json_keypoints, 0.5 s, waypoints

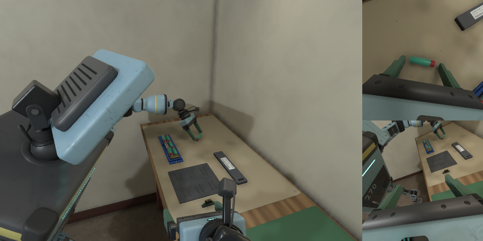R 465 -64 247, -29 82 -49, 96 27 -10, 110. L 507 646 27, 52 -25 -82, -42 -91 0, 84. Base. Camera 455 -368 623, -4 90 -44, 100 3 -2
{"right": {"points": [499.9, -162.6, 306.3, 403.3, -81.6, 254.0, 527.7, -46.3, 240.6]}, "left": {"points": [444.7, 676.0, 124.4, 485.6, 599.2, 26.8, 529.4, 693.4, 26.3]}, "base": [0.0, 0.0, 0.000]}

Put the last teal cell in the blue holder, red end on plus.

{"right": {"points": [499.6, -162.5, 307.1, 403.0, -81.5, 254.8, 527.4, -46.2, 241.3]}, "left": {"points": [446.0, 675.5, 121.7, 488.4, 603.4, 24.0, 527.7, 687.6, 23.1]}, "base": [0.1, 0.3, 0.000]}
